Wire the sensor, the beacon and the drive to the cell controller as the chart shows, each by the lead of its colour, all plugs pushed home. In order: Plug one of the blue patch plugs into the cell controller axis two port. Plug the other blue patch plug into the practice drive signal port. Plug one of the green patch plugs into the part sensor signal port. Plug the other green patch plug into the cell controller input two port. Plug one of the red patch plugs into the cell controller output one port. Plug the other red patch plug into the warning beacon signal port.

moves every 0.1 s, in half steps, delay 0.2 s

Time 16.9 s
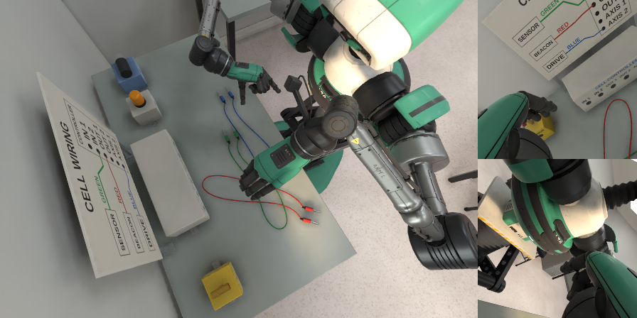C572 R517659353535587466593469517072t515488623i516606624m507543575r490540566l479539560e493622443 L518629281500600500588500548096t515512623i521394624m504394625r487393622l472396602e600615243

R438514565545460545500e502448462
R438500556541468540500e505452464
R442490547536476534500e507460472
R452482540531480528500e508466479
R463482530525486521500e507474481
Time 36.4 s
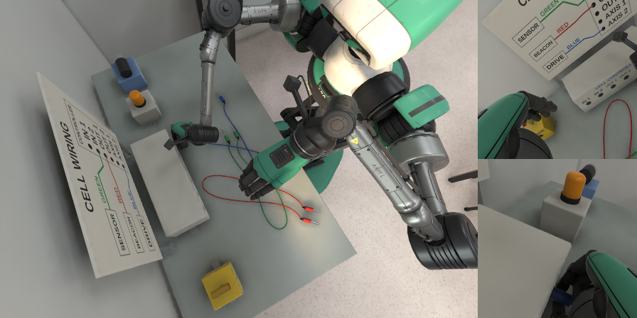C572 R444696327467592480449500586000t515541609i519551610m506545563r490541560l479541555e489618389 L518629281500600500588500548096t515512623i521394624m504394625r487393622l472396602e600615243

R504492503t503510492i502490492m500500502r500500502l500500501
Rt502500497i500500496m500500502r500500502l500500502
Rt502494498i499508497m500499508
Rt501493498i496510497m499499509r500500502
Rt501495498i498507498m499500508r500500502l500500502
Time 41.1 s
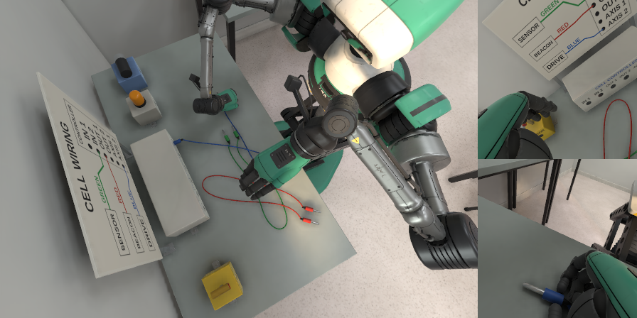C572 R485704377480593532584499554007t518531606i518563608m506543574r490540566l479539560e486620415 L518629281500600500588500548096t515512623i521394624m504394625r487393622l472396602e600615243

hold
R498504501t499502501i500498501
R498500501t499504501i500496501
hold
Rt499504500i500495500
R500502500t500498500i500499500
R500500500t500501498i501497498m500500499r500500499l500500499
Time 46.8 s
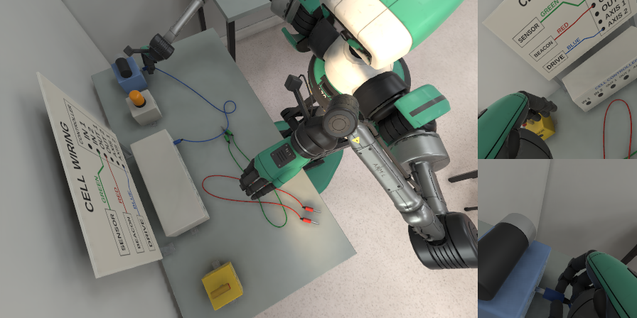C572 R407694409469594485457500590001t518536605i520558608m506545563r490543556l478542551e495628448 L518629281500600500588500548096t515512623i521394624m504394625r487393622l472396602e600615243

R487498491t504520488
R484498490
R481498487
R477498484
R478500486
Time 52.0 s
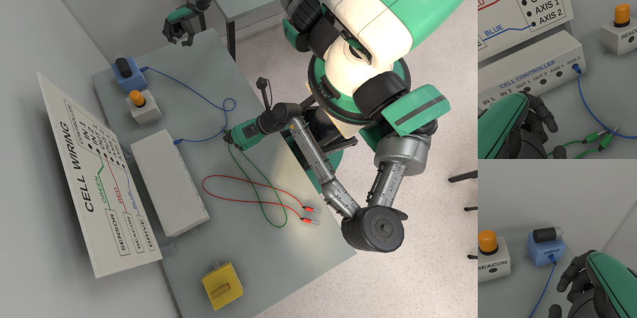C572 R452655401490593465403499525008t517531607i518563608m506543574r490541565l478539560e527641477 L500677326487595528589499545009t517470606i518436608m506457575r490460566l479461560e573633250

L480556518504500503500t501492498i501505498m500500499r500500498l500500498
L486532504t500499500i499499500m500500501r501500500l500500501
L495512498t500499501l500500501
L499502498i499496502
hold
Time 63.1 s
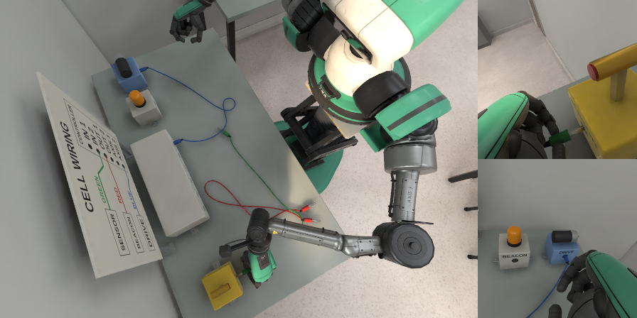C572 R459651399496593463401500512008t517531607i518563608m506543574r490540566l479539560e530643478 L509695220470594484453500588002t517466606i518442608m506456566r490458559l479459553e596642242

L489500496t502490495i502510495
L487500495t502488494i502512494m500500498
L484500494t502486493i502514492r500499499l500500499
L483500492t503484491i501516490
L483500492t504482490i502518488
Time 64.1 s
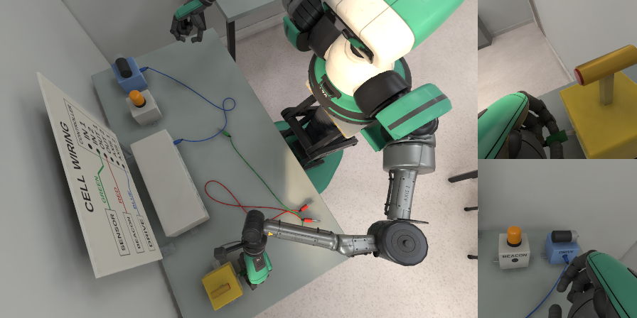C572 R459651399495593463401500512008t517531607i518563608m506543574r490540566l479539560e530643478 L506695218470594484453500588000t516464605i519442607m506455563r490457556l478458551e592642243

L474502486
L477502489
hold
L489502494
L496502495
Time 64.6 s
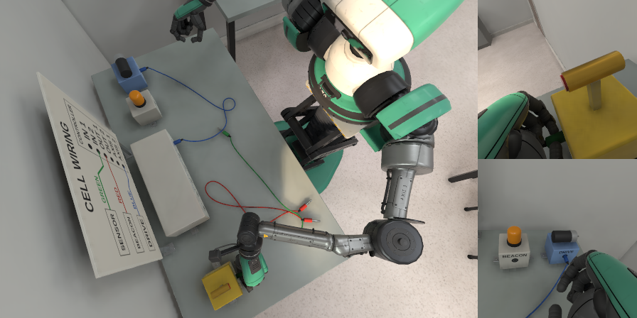C572 R459651399495593463401500512008t517531607i518563608m506543574r490540566l479539560e529643478 L503695217470594483452500588000t515464605i518442607m506455563r490457556l478458551e590641243

L502502499
hold
hold
hold
L499500498t503484492i503516491
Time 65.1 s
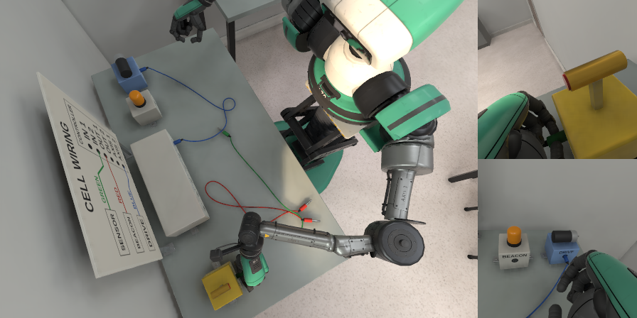C572 R459651399495593463401500512008t517531607i518563608m506543574r490540566l479539560e530643478 L504695217469594484453500588000t516464605i518442607m506455563r490457556l478458551e591641243

L502500499t502489494i502512493
L504500500t502491496i502510495
Lt501494497i501507496
Lt501497499i501503499
Lt500499500i500499500
Lt500501500
L502502499t500502500i500498500
hold
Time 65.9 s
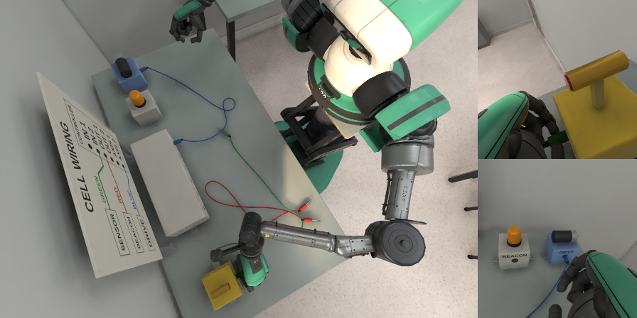C572 R459651399496593463401500512008t517531607i518563608m506543574r490540566l479539560e530643478 L504694217470594484453500588002t517466606i519441608m506455563r490457556l478458551e591641243

hold
hold
Lt499500499
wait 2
L509486505t499501500i500499500
L520470510
L537448518
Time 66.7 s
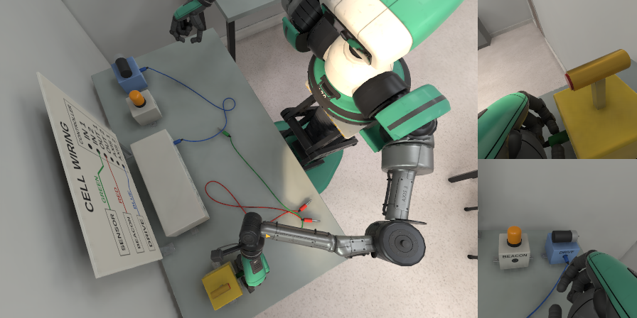C572 R459651399496593463401500512008t517531607i518563608m506543574r490540566l479539560e530643478 L505695217470594484453500588005t516468605i519439608m506455563r490457556l478458551e591641243

L549432525t501500501i499498500m500501505r500502503l500501504
L556424529m500502507r500501503l500501503e549472490
L558426530m500501509r500502506l501502506e549472492
L561428531m500500506r500501503l500500503e548476495
L558430530t501501500m500499504l500500503
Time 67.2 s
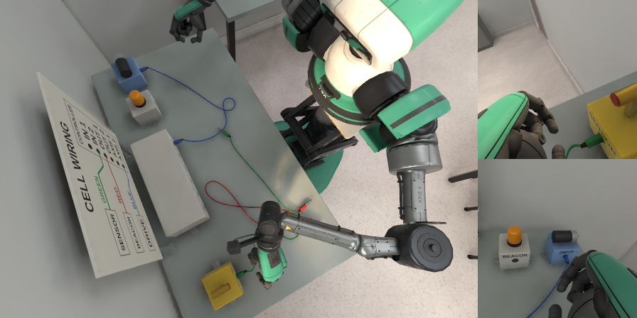C572 R459651398496593463401500511008t517531607i518563608m506543574r490540566l479539560e530643478 L516679223469594483453500588006t516469606i518437608m506457568r490458559l478459554e601637241

L547444524m500500502r500500502l500500502
L532462516
L515482508m500500501r500500502
Lr500500502l501500501
hold
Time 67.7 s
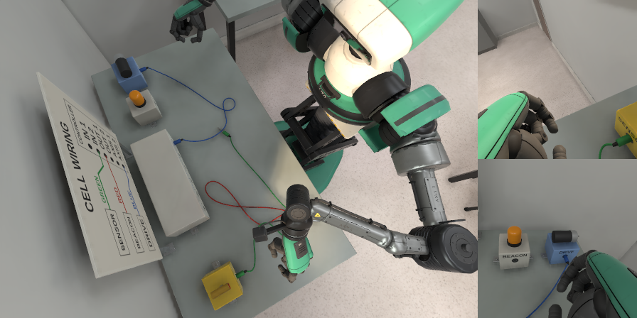C572 R459651399496593463401500512008t517531607i518563608m506543574r490540566l479539560e529643478 L528665229469594484453500588007t517469606i518437608m506457574r490459563l478460558e611633240

Lr500500502
Lr500501501l500501501 B500500501
Lr500501501 B497504510
B491510527
B484516545
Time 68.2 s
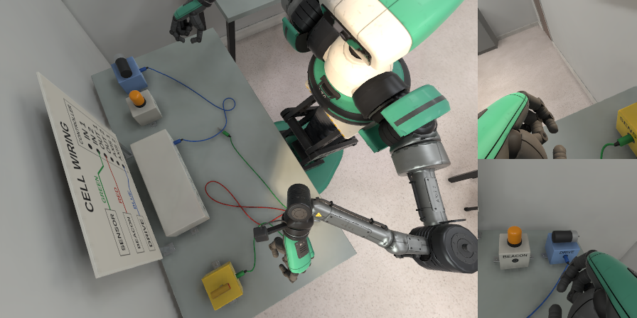C572 R459651398496593463401500511008t517531607i518563608m506543574r490540566l479539560e529643478 L528665229470594484453500588008t517469606i518437608m507457574r490460566l479461559e612632240

B480520557
B479522560
B480520556
B484516545
B491509528
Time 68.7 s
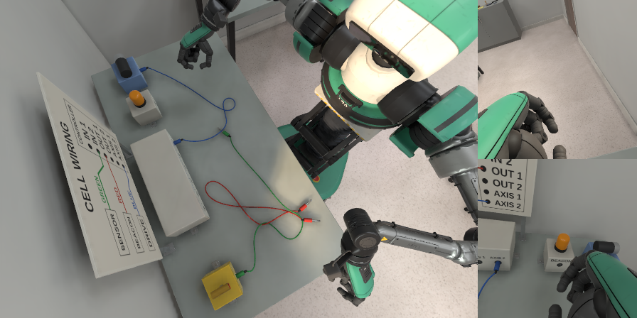C572 R470651368502593463400500493008t517531607i518563608m506543574r490540566l479539560e524643461 L568665215473594479438500578008t517469606i518437608m507457574r490460566l478461560e644632240

hold
hold
hold
hold
hold
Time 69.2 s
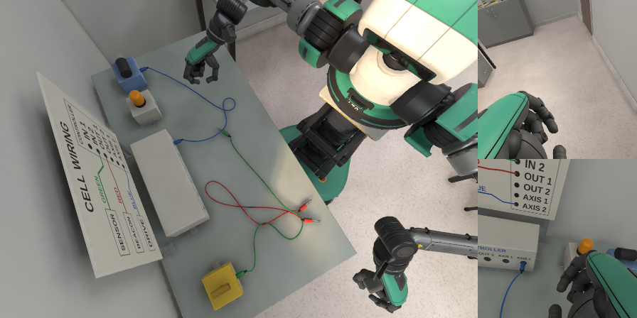C572 R473652359505593463401500486008t517531607i518563608m506543574r490540566l479539560e522643453 L582665212475594477432500574008t517469606i518437608m507457574r490460566l478461560e661632243

R505504496500508500500 L508494503500508500500
R504514489500518500500 L513490509500516500500
R509520482500532500500 L522482514498532501500
R512522479500546500500 L533476518499546503500
R515524475500554500500 L540470519499554503500
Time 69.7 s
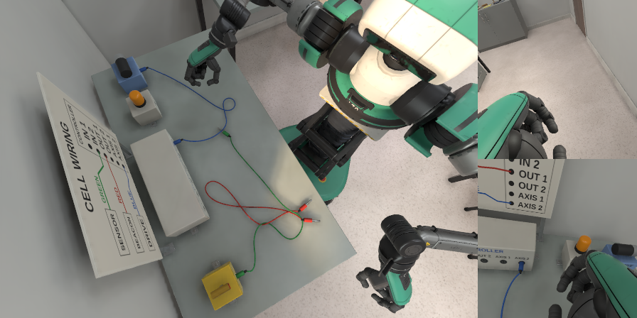C572 R474654356500593463400500499008t517531607i518563608m506543574r490540566l479539560e520641451 L585663214472594480442500582008t517469606i518437608m507457574r490460566l478461560e668632245

R515526475500554500500 L540470519499558503500
R513526476500554500500 L537472518499558503500
R511528477499556498500 L535472519499558503500
R510528475499556498500 L536472521501556502500
R513528476500554500500e456448415 L535472519501552502500
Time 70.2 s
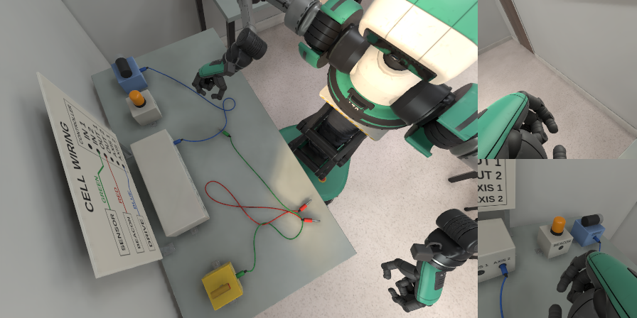C572 R477660351484593467410499543008t517531607i518563608m506543574r490540566l479539560e511632442 L594657219464593494485500599008t517469606i518437608m507457574r490460566l478461560e687633256

R513526476500554500500 L528478513501540502500
R511526477500556500500 L519486509501524502500
R511530477499556498500e474468411 L509492505501512502500
R511530477499554498500e483462413 Le501508502
R511528477499554498500e491462416
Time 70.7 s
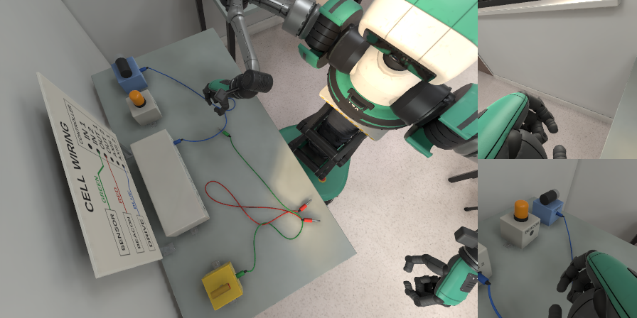C572 R480667345469593479442499581008t517531607i518563608m506543574r490540566l479539560e499620420 L601651224463593507520500598008t517469606i518437608m507457574r490460566l478461560e700634269

R512528479499554498500e499464417
R512530479500554500500e504466419
R512530479500554500500e506476422
R512530479499556498500e503496430
R512534479499556498500e499514441
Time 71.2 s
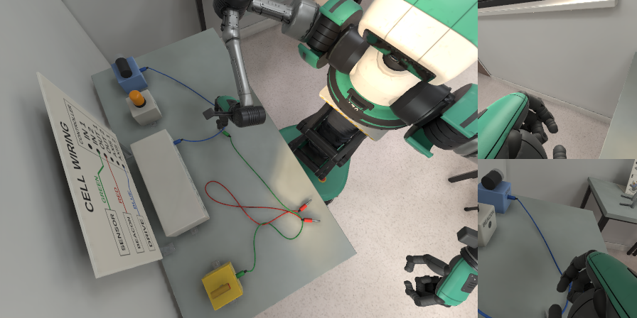C572 R482675340462592496488499599008t517531607i518563608m506543574r490540566l479539560e497610397 L601651224463593508521500598008t517469606i518437608m507457574r490460566l478461560e700636270

R512536479499554498500e498524448
R513540481500552500500e498526453
R516546482500554500500
R517550483497550499500 L500498500
R514548493497534499500
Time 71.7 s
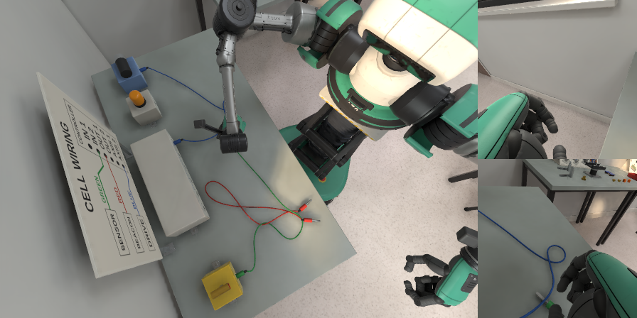C572 R486685335465592515538499593008t517531607i518563608m506543574r490540566l479539560e498613381 L601651224463593508521500598008t517469606i518437608m507457574r490460566l478461560e700636270

R512538501498516501500
R508520503500506500500
hold
R500500500
hold
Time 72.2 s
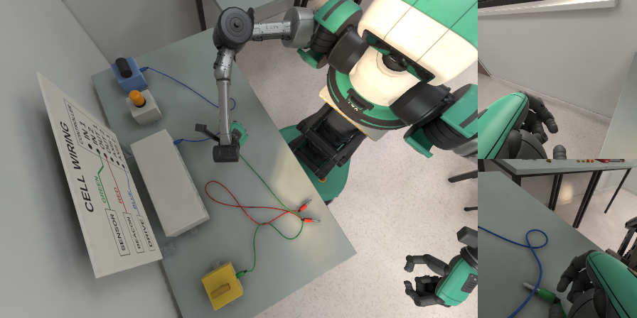C572 R489694334469592522557500582008t517531607i518563608m506543574r490540566l479539560e497620376 L601651224463593508521500598008t517469606i518437608m507457574r490460566l478461560e700636270

R499502503
R501512511499502498500
R503522521499504498500
R503528521498504501500
R503530516498504501500
R502528508
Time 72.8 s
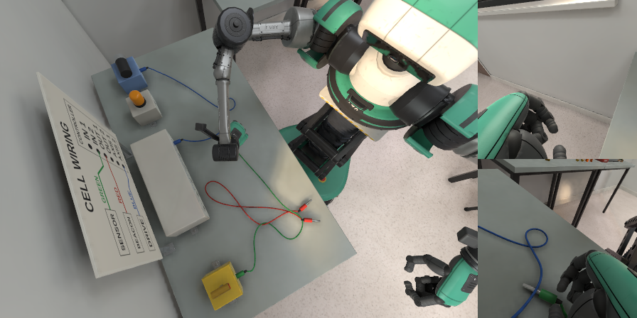C572 R489697336470593522558500581008t517531607i518563608m506543574r490540566l479539560e496621378 L601651224463593508521500598008t517469606i518437608m507457574r490460566l478461560e700636270

R502526504
R500520500
R500512500
R500508500
hold
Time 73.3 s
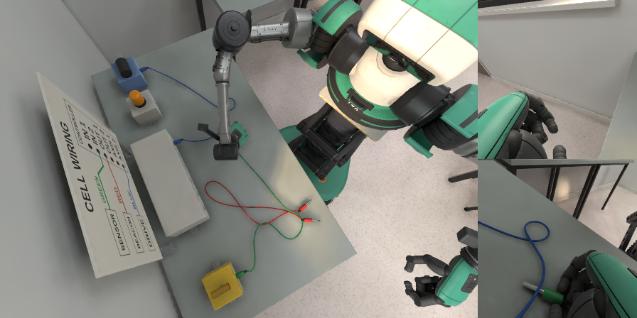C572 R490704338470593522560500580007t517531606i518563608m506543574r490540566l479539560e495624379 L601651224463593508521500598008t517469606i518437608m507457574r490460566l478461560e700636270

hold
R498504501t500505501i500496501
R497502499
Rt500504500i500496500
R498502501t499500500i500499500
Rt500500499i501497499r500500499l500500499
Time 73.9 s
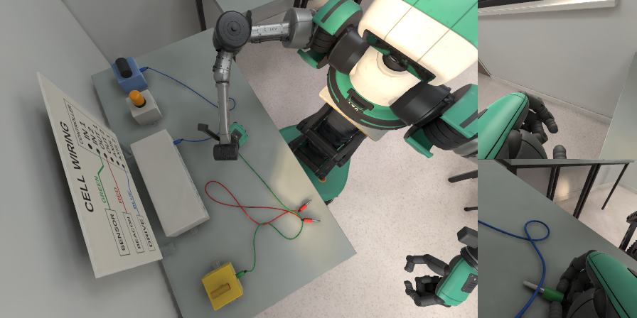C572 R490704338470593522560501580003t518534607i518561608m506543574r490540566l479539560e495624378 L601651224463593508521500598008t517469606i518437608m507457574r490460566l478461560e700636270

R500502500500498500500t500503498i501495498m500500497r500500497l500500497
R506496495t501505497i501494497l501500497
R514486487m500500497r500500497
R522472472500492500500i501495498m500500497r500500497l501501498
R528462456500482500500t500502499i500497499m500500497l500500498
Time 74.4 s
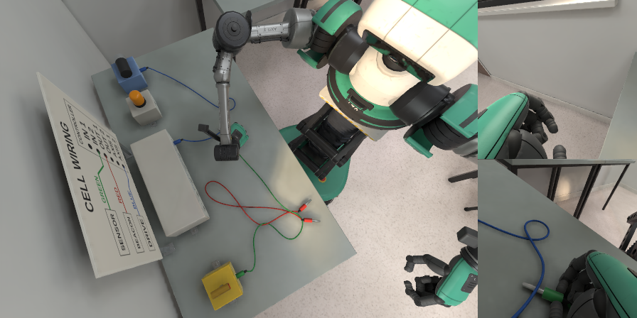C572 R490703337470593522559501581002t518534606i518559607m506544571r490540563l479539557e496624378 L601651224463593508521500598008t517469606i518437608m507457574r490460566l478461560e700636270

R527456439500468500500t500502500m500500497r500500497l500500498
R521456431500456500500m500500497l500500498e526474442
R513464428500450500500r499501498
R504472434501448502500i500498499m500501498l500501499
R497480437500448500500t500503498i500497499
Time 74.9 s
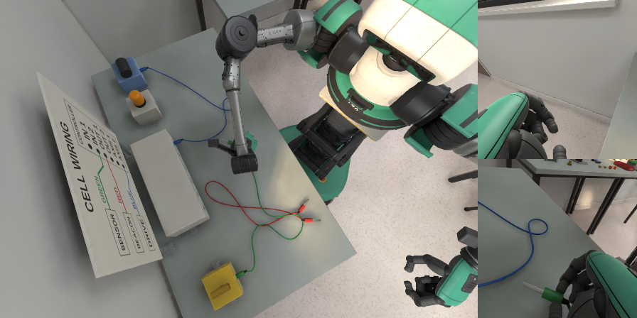C572 R496693323465593513536500593002t518534606i518559607m507544567r491540560l479540554e499620368 L601651224463593508521500598008t517469606i518437608m507457574r490460566l478461560e700636270

R491482438498448501500i500498499r500502499
R486486438498446501500
R484492437498446501500t501504499i501496499l500500499
R476498434499448503500t501504498i501496498m500500499r500501499
R467506434499450503500t501505498i501495498m500500498r500501498l500501498
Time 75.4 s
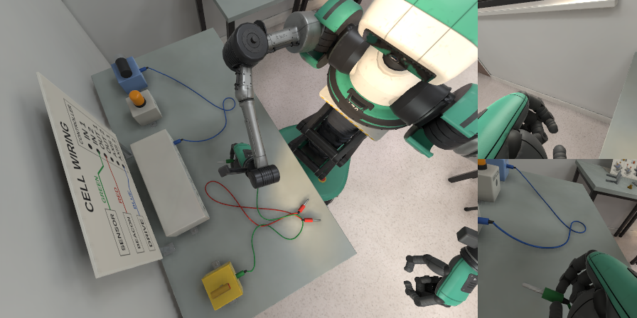C572 R494688305463593496488500599003t518534606i518559608m507545566r490542558l478541553e505616358 L601651224463593508521500598008t517469606i518437608m507457574r490460566l478461560e700636270

R460518437498458501500t501506497i501495497
R455528446498468501500i501494497
R462528462498482501500m500500499
R475522481t501507497
R490512493i501494497
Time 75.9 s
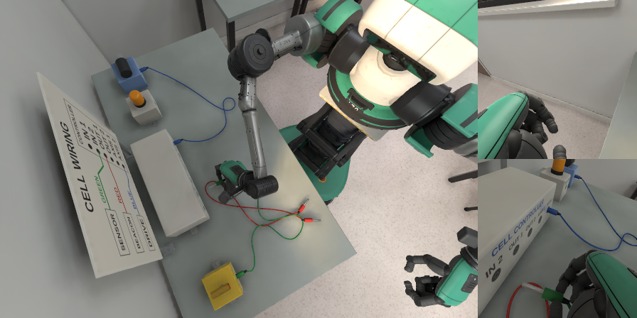C572 R485692289467593483453500588002t518534606i519558607m507545564r490543556l478542551e509618352 L601651224463593508521500598008t517469606i518437608m507457574r490460566l478461560e700636270

Rt501505498i501495498r500500499
Rt500503499i500497499
Rt500502499m500500501r500500501
R496500500m500500502r500499502l501499501
R480498496500502500500l501499502
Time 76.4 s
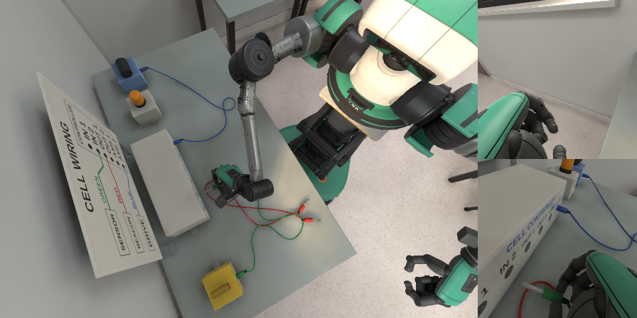C572 R483694287467593482452500588002t518534606i518559608m507545563r490543556l478542551e509621351 L601651224463593508521500598008t517469606i518437608m507457574r490460566l478461560e700636270

R468498493500506500500m500500502
R471498494
R483500497
R491498495
R491498495
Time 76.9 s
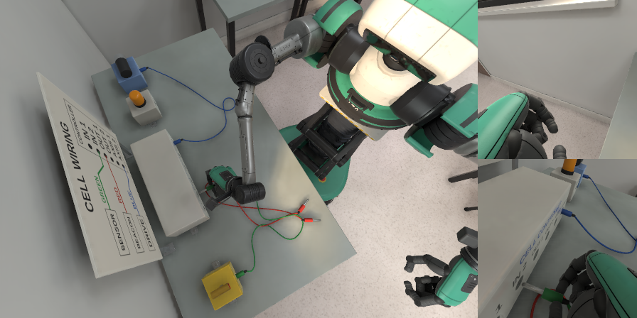C572 R477694286467593483455500589002t518534606i518559608m507544566r490542558l479541553e510622350 L601651224463593508521500598008t517469606i518437608m507457574r490460566l478461560e700636270

R491500495
R491500495
R494500496
hold
hold
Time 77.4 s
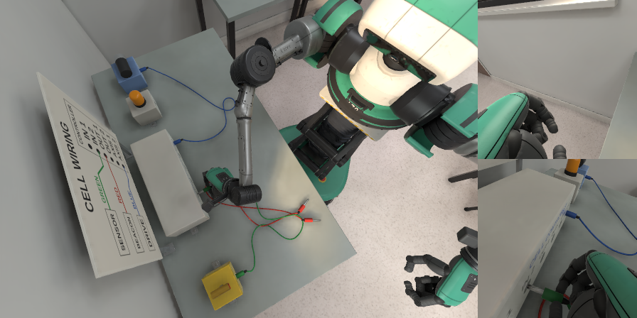C572 R475694284467593483455500589002t518534606i518559608m507545566r490542558l479541553e510623349 L601651224463593508521500598008t517469606i518437608m507457574r490460566l478461560e700636270

hold
R500498500t501505498i501495497r500500501
R499498498t501509496i502491495r499500500
R496498495t501510496m500500499r500501499l500501499
R493500494m500500498r500501498
R490500493t502510496i502490495r500501498l500501498
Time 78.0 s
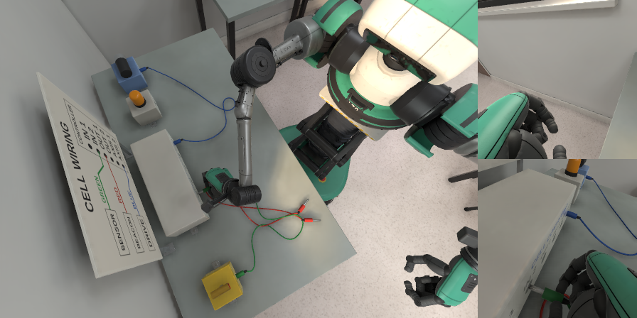C572 R475694284467593483455500589002t518535606i519558607m507545566r490542559l479541553e511623348 L601651224463593508521500598008t517469606i518437608m507457574r490460566l478461560e700636270

R489500494t502512494i502488493m500500498
R486500493t502514493i502486492
R490500493t502516491i502484490
R490498493t503518490i503483489r500500499
R488500493t503519489i503481487
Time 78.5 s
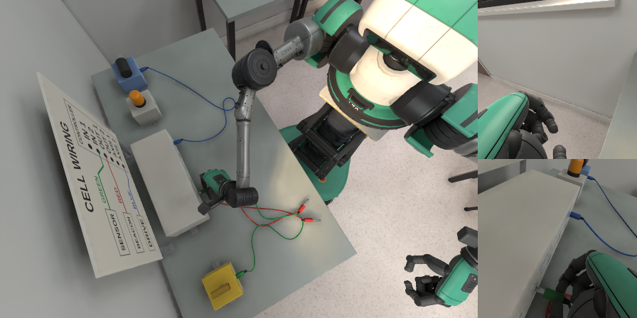C572 R473694283467593483455500589001t517536606i519558607m507545563r490543556l478542551e511624347 L601651224463593508521500598008t517469606i518437608m507457574r490460566l478461560e700636270

R485500492
R482500491t504519489
R478500491
R478500491500500500500
R480500490
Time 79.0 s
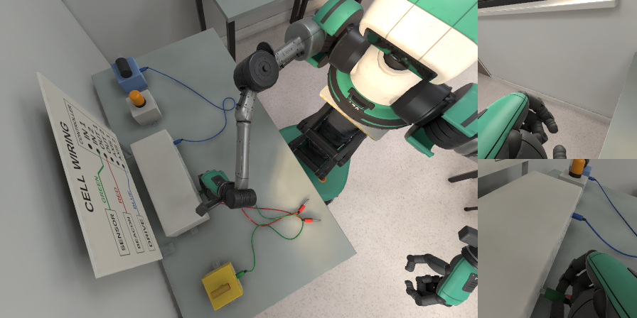C572 R471694282466593483455501589000t517536605i518558607m507545563r490543556l478542551e512625346 L601651224463592508521500598008t517469606i518437608m507457574r490460566l478461560e700636270

R482500491e504518494
hold
R486500493
R493500499
R496500502
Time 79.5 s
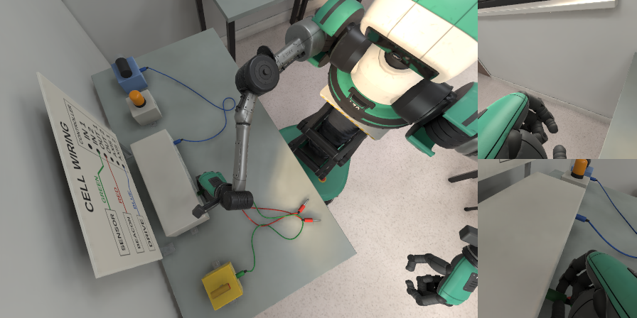C572 R469694281466593483455500589000t515536605i518558607m507545563r490543556l478542551e513628345 L601651224463592508521500598008t517469606i518437608m507457574r490460566l478461560e701635270

R498500501
hold
Rt504519488i504481488
R496500500
Rt503517490i504482489
R498500501t503513493i503486492m500501499
R499498503t502510495i502489494
R500500504t502508496i502491496
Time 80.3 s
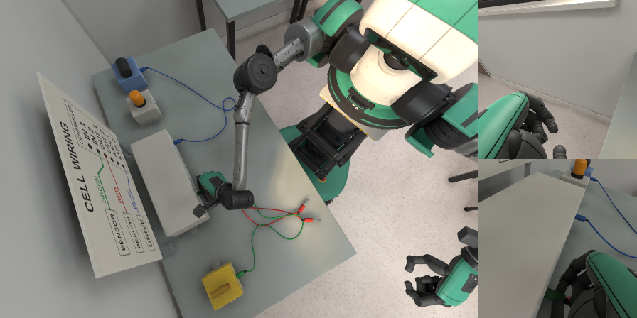C572 R470694281466593483455500589000t516536605i518558607m507545563r490543556l478542551e512627346 L601651224463592508521500598008t517469606i518437608m507457574r490460566l478461560e700635270

R502500504t501506497i501494497
Rt500503499i500498499
Rt500501500i499500500
Rt500499500i500501500
Rt500499500i500502500
hold
Rt500500499
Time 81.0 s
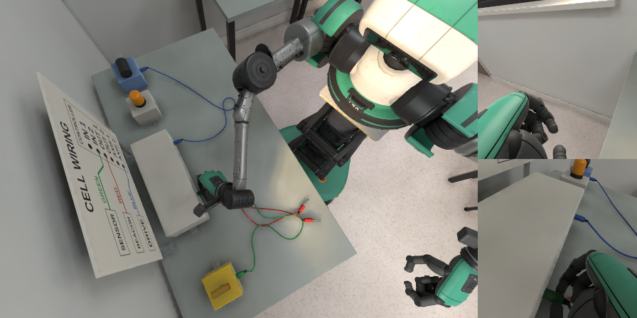C572 R470694282466593483455500589004t517534606i518559608m507545562r490543556l478542551e512627347 L601651224463593508521500598008t517469606i518437608m507457574r490460566l478461560e700635270

hold
hold
Rt499500499
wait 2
R511488504t499499500i499501500
R523474507500496500500
R549460506500478500500i500502500m500499502r500500501l500500501
R573458505500460500500t501499501m500498506r500498504l500498504
R579464503500450500500m500498507r500499504l500499503
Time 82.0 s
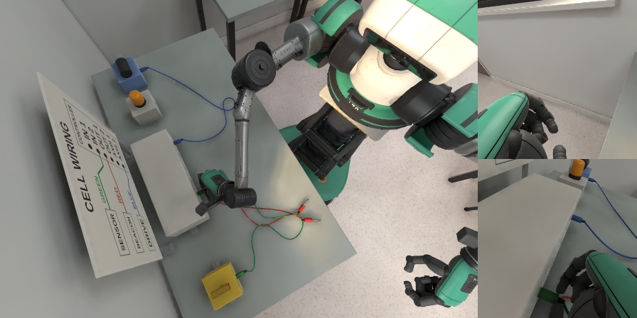C572 R472692282467593482454500589006t516532605i518561608m507545562r490543556l478542551e511624348 L601651223463593508521500598008t517469606i518437608m507457574r490460566l478461560e700635270

R574476498500446500500m500498507r500498506l501498505
R567484493500444500500m500500506l500500503
R563488493500444500500m500501505r500500504l500500503
R560490492502444499500r500500502l500500502
R560492492502444499500r500500502
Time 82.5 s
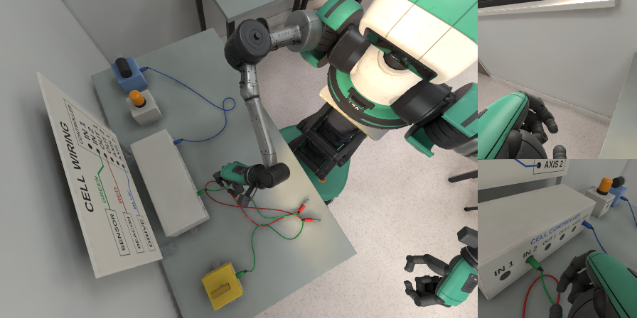C572 R491684282477592470420500561006t517531606i518563608m507543571r490541562l478540556e506613358 L601651224463592508521500598008t517469606i518437608m507457574r490460566l478461560e700635270

R558494493500444500500r500500502
R557498491499444498500r500500502l501500501
R555498490499444498500e493488528
R555498490500444500500
R555500490500444500500l500499501
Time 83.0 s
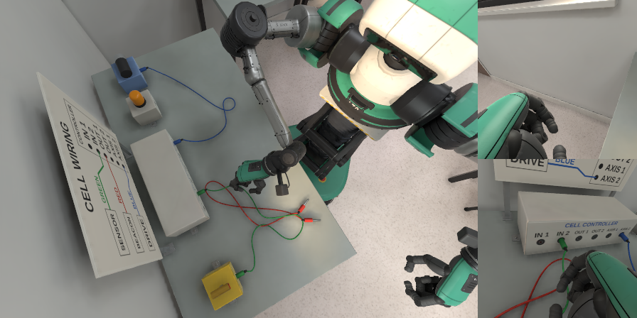C572 R508682279495593463401500513007t517531606i518563608m507544574r490541565l478540558e504609366 L601651224463592508521500598008t517469606i518437608m507457574r490460566l478461560e700635270

R554500488497444499500
R554502488497444499500
R554502488500444500500
R553504486500444500500
R553504486499444498500e497502508
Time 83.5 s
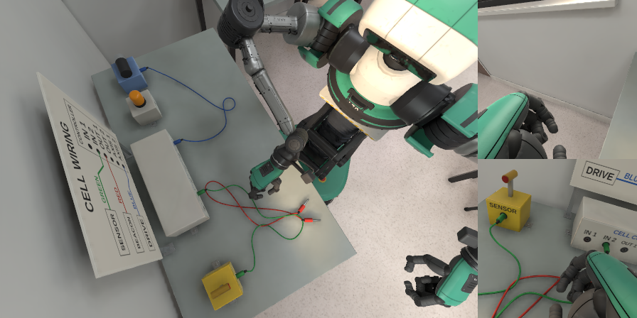C572 R523683276514593465407500463007t517531606i518563608m507544574r490541566l479539560e502608372 L601651224463592508521500598008t517469606i518437608m507457574r490460566l478461560e700636270

R553506486499444498500e499500503
R552508484499444498500e502500495
R551508482497446499500e503504488
R551512482500446500500
R553514482500444500500
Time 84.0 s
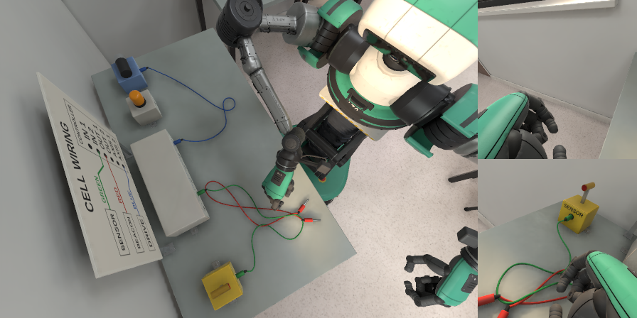C572 R538684273529593477438500421007t517531606i518563608m507544574r490541566l479539560e501608373 L601651224463593508521500598008t517469606i518437608m507457574r490460566l478461560e700636270

R554516479499444498500
R557522475499446498500
R553528473498450501500
R539530475497464499500
R522528481499482498500
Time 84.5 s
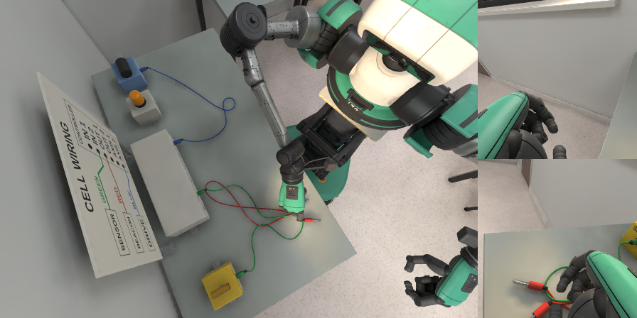C572 R553689268537593495485501401007t517531606i518563608m507544574r490541566l479539560e504610364 L601651224463593508521500598008t517469606i518437608m507457574r490460566l478461560e700636270

R509518491
R504506498500498500500
R500500500
hold
R499502498500502500500
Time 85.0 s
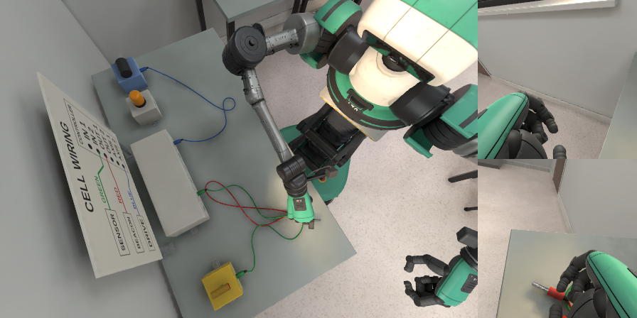C572 R559695264537593501502500400007t517531606i518563608m507544574r490541566l479539560e505618358 L601651224463593508521500598008t517469606i518437608m507457574r490460566l478461560e700636270

R496510486500504500500
R495520476500506500500
R494530474500506500500e513510476
R495530476e515510475
R498522477498502501500e512514479
